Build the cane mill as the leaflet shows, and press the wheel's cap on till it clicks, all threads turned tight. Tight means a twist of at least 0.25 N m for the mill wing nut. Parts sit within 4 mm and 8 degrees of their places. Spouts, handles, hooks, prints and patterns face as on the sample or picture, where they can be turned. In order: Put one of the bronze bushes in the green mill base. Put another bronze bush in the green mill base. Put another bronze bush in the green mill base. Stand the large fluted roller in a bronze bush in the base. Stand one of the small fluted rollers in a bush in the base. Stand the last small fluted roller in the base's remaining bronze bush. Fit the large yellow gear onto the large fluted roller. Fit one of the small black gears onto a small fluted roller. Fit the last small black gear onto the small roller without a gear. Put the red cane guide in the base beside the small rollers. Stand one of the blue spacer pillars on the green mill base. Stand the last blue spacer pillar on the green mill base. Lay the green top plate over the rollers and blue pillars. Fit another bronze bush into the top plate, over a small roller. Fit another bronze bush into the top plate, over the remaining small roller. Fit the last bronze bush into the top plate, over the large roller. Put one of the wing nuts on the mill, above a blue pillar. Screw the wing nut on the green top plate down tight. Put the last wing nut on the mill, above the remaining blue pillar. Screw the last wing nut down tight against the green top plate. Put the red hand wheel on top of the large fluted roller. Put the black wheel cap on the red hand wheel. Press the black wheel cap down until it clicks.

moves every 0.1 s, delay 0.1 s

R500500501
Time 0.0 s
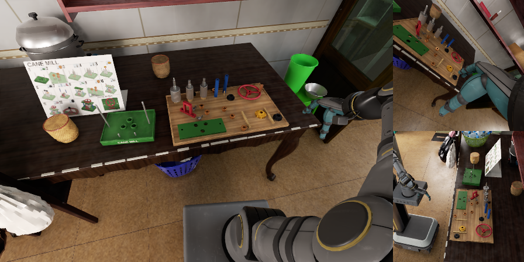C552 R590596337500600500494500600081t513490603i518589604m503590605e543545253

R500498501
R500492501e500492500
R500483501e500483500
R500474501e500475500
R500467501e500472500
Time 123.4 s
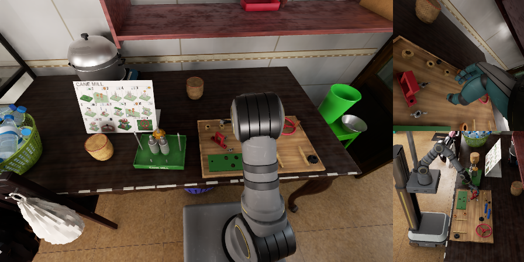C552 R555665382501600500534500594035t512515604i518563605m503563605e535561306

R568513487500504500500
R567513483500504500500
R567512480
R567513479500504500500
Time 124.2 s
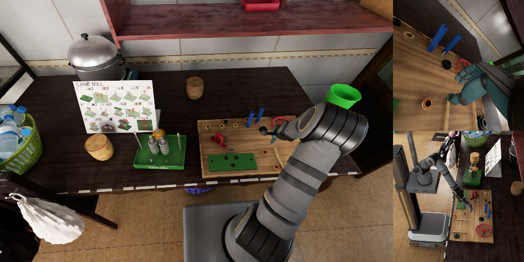C552 R596674372500600500542500591035t512515604i518563605m503563605e567567301

R565513478500504500500
R565512478500504500500
R565512478500504500500
R565512478
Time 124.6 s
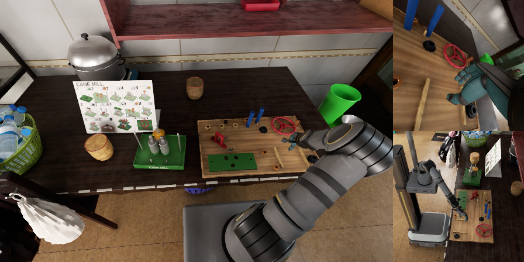C552 R618678364500600500545500589035t512515604i518563605m503563605e581574294

R564513479500503500500
R557514481500503500500
R547515485500503500500
R532514490
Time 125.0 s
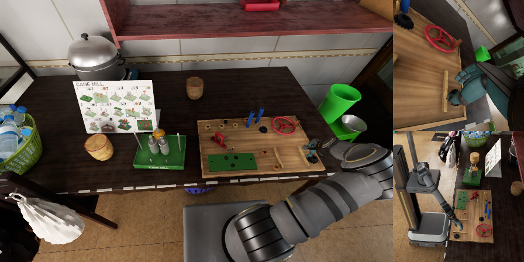C552 R641683357499600500549501587035t512515604i518563605m503563605e594588285

R518511494
R507507498
hold
hold
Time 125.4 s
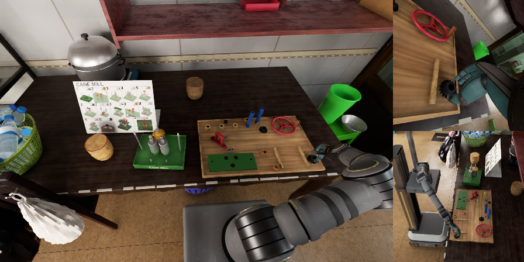C552 R647687354499600500550501587035t512515604i518563605m503563605e595592284

hold
R500500500
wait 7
R498500501
hold
hold
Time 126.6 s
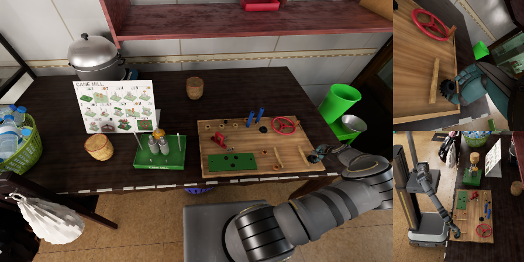C552 R647687354499600500550501587035t512515604i518563605m503563605e596592284

hold
hold
R501501503t500499500i500501500m500501500
R502504505501501499500
R503509506
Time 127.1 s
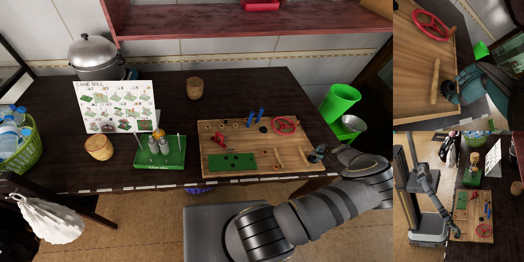C552 R647687355499600500550500587036t512515604i518564605m503564605e596592284

R502513505
R502514503
R501512501
R500508500
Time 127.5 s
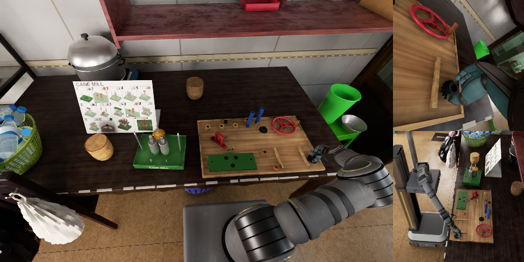C552 R648691356500600501551499586037t512515604i518564605m503564605e596596286

hold
hold
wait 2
Rt500505500i500496500m500495500
R500499501
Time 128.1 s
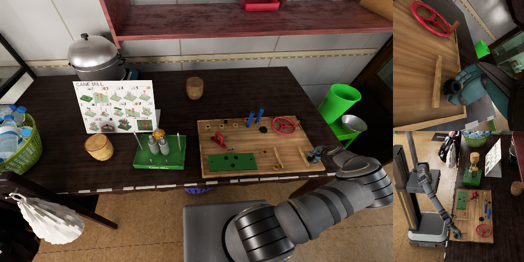C552 R648693356500600501551499586037t512515604i518564605m503564605e596598286

Ri500496500
Rt500503500i500496500m500500501
Rt500500501i500496500m500501500
Rt500498500i500496500
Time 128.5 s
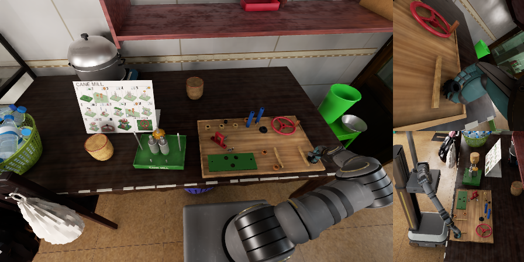C552 R648693356500600501551499586028t512519604i518559605m503561606e596598286

Ri500496500
Rt501504500i500499500m500498500
Rt501512498i500495499m500496499
Rt502519495i500491497m500494498
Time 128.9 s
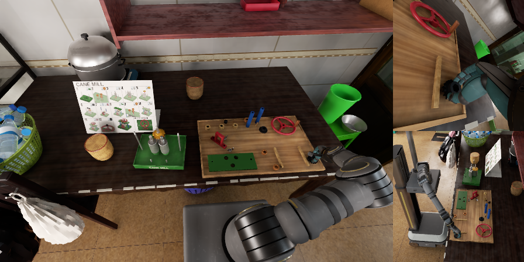C552 R648693356500600501551499586027t512518604i518556605m503560605e596598286

Ri500489496m500494498
Rt501517495i499488496m500493498
Ri499487496
Rt501517495
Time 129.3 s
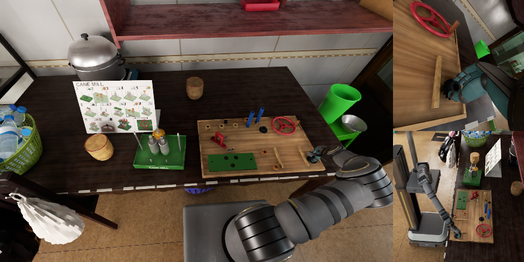C552 R648693356500600501551499586023t513522604i518556605m503559605e596598286

hold
hold
R500496500
R499493500
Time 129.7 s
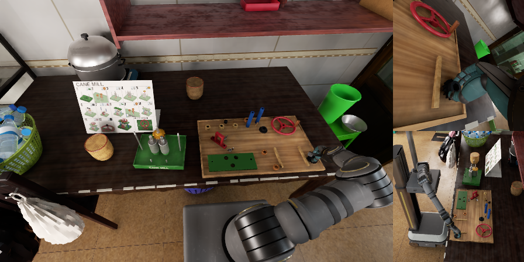C552 R648693356500600501551499586023t512521604i518556605m503558605e596598286

R493486501500498500500
R485481502500495500500
R471476505500490500500
R457474508500485500500t502519494i499487496
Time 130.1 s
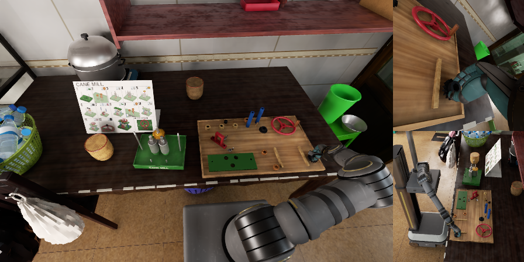C552 R647689357500600501549499587023t512521604i518556605m503558605e596594285

R445472511500481500500
R438472511500479500500
R435472512500478500500
R434473511499478500500
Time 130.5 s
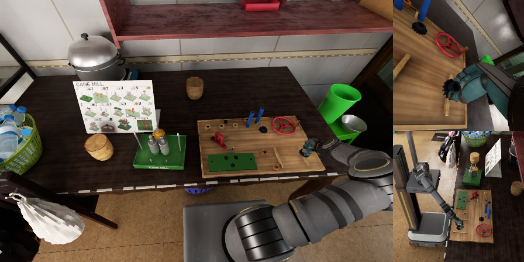C552 R631681360501600501532499595022t512522604i518556605m503558605e593584282

R434473512499477500500
R435473511499477500500
R435473511500477501500
R435472511500478501500
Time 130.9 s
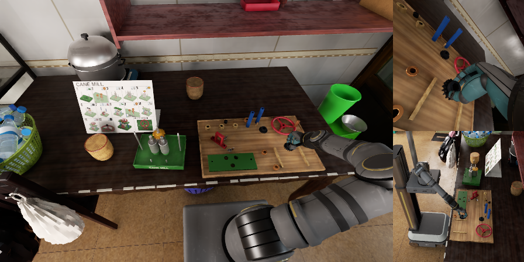C552 R609672363501600500507500600022t512522604i518556605m503557605e589576279

R434473512500477501500
R435473511500478500500
R435473511500477500500
R435473510500478500500
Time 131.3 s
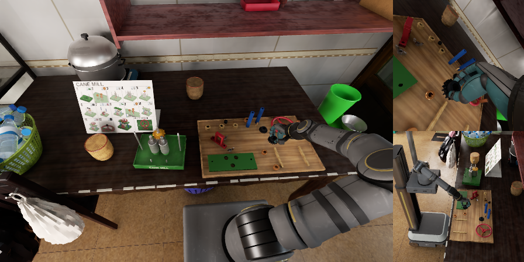C552 R588663367501600501481500598022t512522604i518556605m503557605e585570279

R434475510500478501500
R433478508500480501500
R432480506500481501500
R431482504500482500500
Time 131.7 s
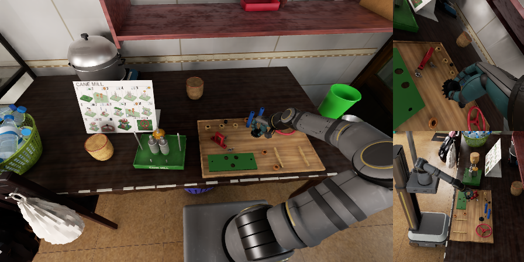C552 R563654371500600501455499589022t512522604i518556605m503557605e580566282

R431483503500482500500
R431485503500483500500
R431486501500484500500
R430489500499485500500
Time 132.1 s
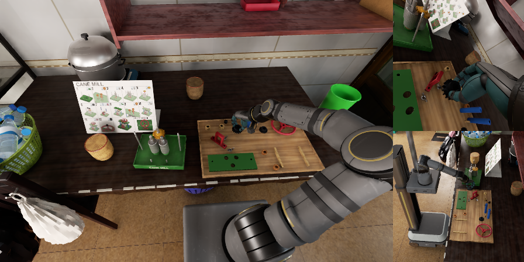C552 R543649372501600501439500579022t512522604i518556605m503557605e576564286

R430491498500486500500
R430493496500487501500
R430494495500487501500
R430495495500488501500
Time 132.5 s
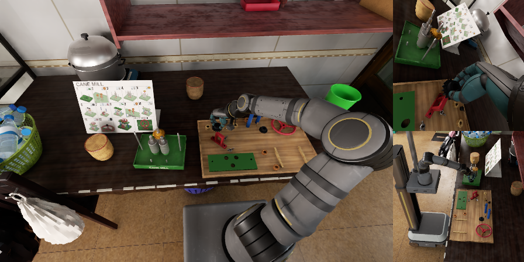C552 R517645371501600501426500567022t512522604i518556605m503557605e567561294

R430496495500488500500
R430497495500488500500
R430498494500488500500
R430499495500488500500
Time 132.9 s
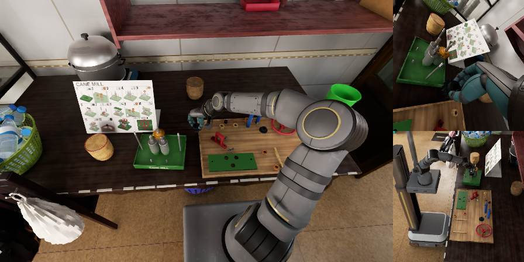C552 R496645370501600500418500557022t512522604i518556605m503557605e559561300

R430501495500488501500
R430502495500487501500t504519495i499486496
R430505494500488501500
R432507494501488500500
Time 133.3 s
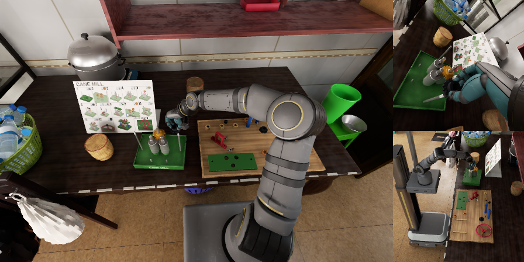C552 R470645368500600500410500543022t512522604i518556605m503557605e544566311

R439511495501489500500
R449513496501491500500
R466513497500494500500
R481510498
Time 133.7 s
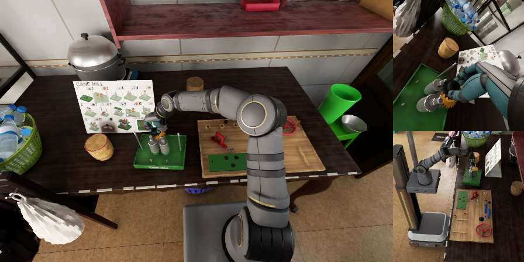C551 R456647367501600500405501532022t513522604i517557605m503557605e539570316

R492506499
R498502500t501518494i499485495m501496499
hold
hold
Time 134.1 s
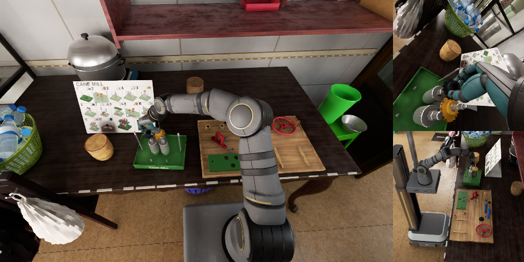C552 R446651366501600500405501531022t513522604i517557605m503557605e530574317

hold
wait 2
R502498500
hold
hold
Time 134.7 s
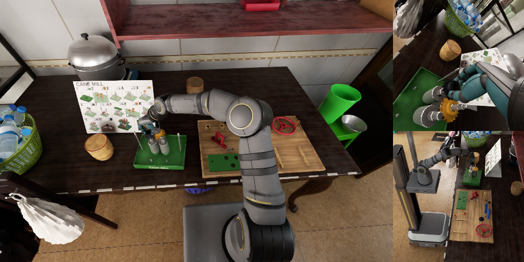C552 R446651366501600500405501531022t512522604i517556605m503558605e530574317

hold
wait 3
R501500499500498501500
R502500498499497502500
R502501498498495502500
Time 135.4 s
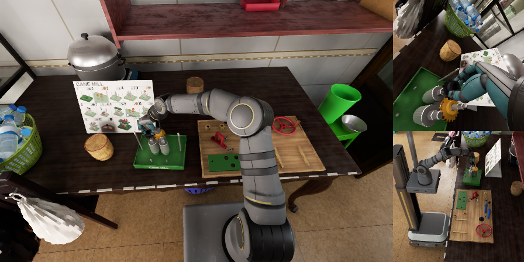C552 R447651365500600500404500529022t512522604i517556605m503558605e531575318

R502502499498495502500
R501504499498496502500
R501506499
R501506499
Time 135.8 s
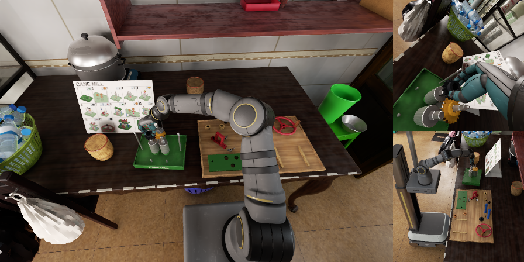C552 R447653365498600498403499525022t512522604i517556605m503558605e533577320

R501506499500499500500
R501506500
R501506500
R501506500
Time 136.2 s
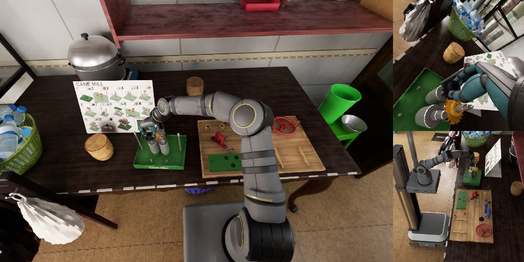C552 R447655365498600498403499524022t512522604i517556605m503558605e533578320

R501506500
R501506500
R501506500
R501506500
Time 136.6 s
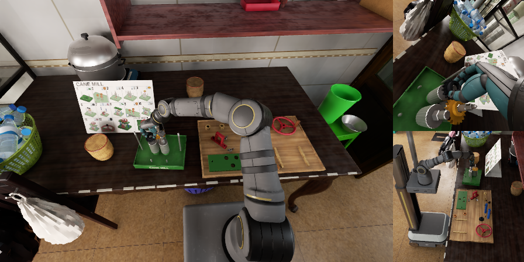C552 R447657365498600498403499524022t512522604i517556605m503558605e533579321

R501506500
R501506500
R500506500
R500506500
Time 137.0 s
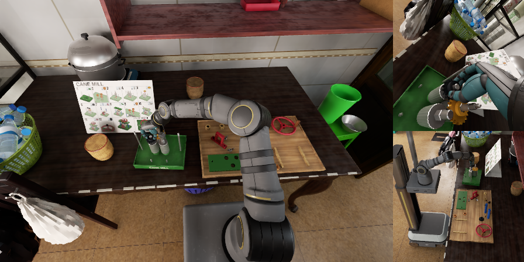C552 R447660365498600498403499524022t512522604i517556605m503558605e533581321

R500506500
R501506500
R501507500
R501506500
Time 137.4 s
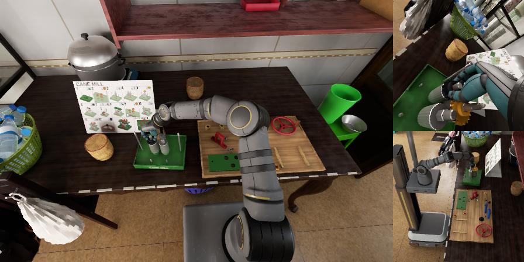C552 R447662365498600498403499524022t512522604i517556605m503558605e532582322

R500504500
R500502500
hold
hold
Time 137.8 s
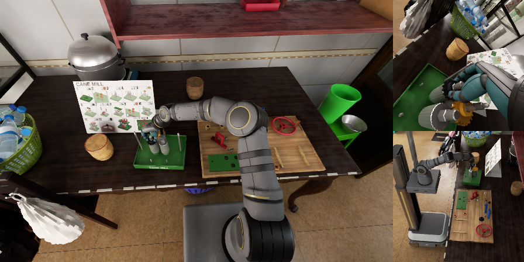C552 R447663365498600498403499524024t512521605i517558606m503558605e532583322

R501500500t501510498i500492498m500498500
Rt501500500i500500501m500499500
R501499500t500499500i500501500m500501500
Rt500499500i500502500m500502500
R501498500t500498500i500502499m500503500
R501497500t500498500i500503500m500503500
R501493500t500493500i500505500m500506500
R501488500t500495500m500504500
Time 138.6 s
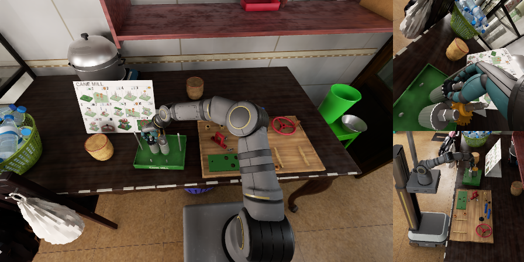C552 R447663365498600498403499524031t512518604i517561605m503562605e532582322

R503478500500501500500t501496500
R506470499500502500500
R517466498500505500500
R530467497500509500500
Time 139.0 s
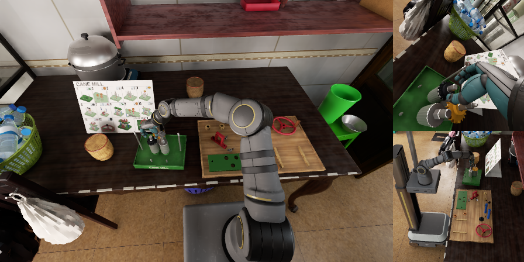C552 R448656365498600498403499525037t513514604i517564605m503565605e533579321

R546474498500513500500
R557482500500516500500
R564491505500518500500
R566496508500519500500
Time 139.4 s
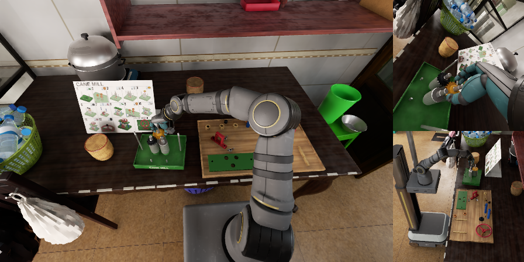C552 R463648364498600499408498539037t513514604i517564605m503565605e541568313

R567499511500519500500
R567501513499519499500
R567503514499519499500
R567505515500519499500
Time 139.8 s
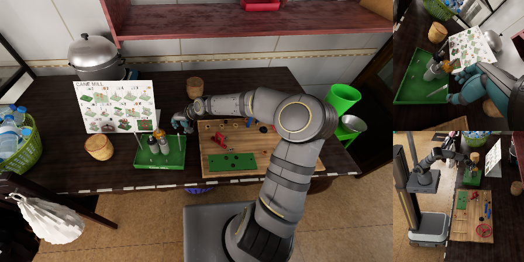C552 R487648369498600499421498561037t513514604i517564605m503565605e553561303

R567507515500519499500
R566508516500518499500
R565510517500518500500
R565512517500518500500
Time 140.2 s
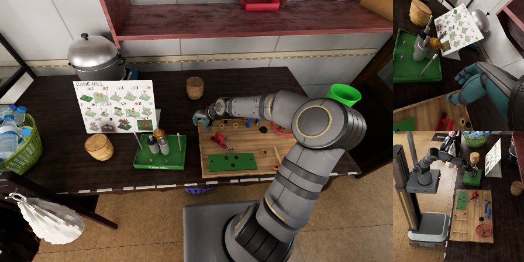C552 R506650373498600500433499575037t513514604i517564605m503565605e558560299

R565514517500518500500
R565515517500518499500
R564516517500518499500
R564517517500518499500
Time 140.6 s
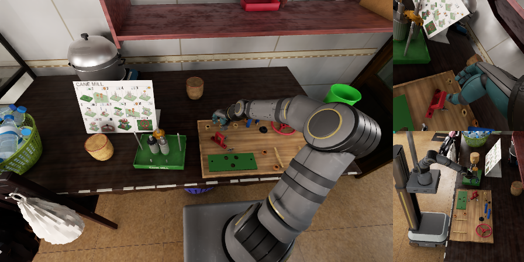C552 R531655379498600500453499588037t513514604i517564605m503565605e565562297

R562520517500518499500
R562522518500518499500
R561524518500518499500
R561524518500518500500
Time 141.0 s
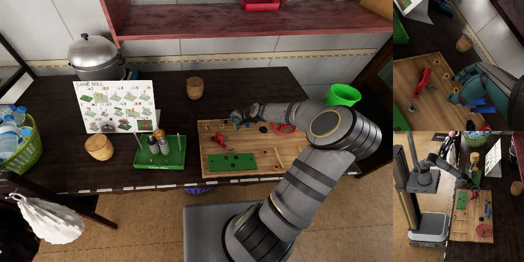C552 R549661384498600500469499595037t513514604i517564605m503565605e568565299

R560525519500518500500
R560525519500517499500
R559526520500517499500
R559526521500517499500
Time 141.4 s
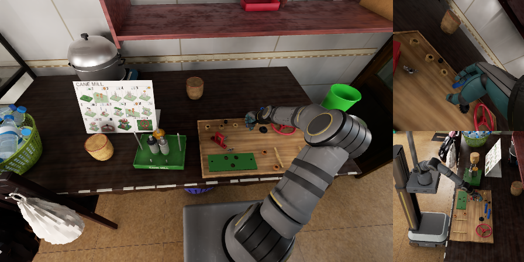C552 R571671391499600500491500600037t513514604i517564605m503565605e573575305

R557527523500518499500
R554528525500517499500
R546529524500515499500
R537528522501513499500
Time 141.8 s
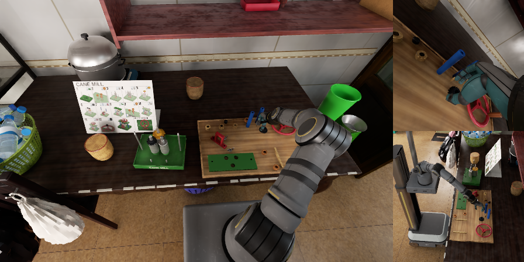C552 R590680399499600500511500599037t513514604i517564605m503565605e574587312

R524523515501509499500
R513516509
R505509504
R501504502500501500500
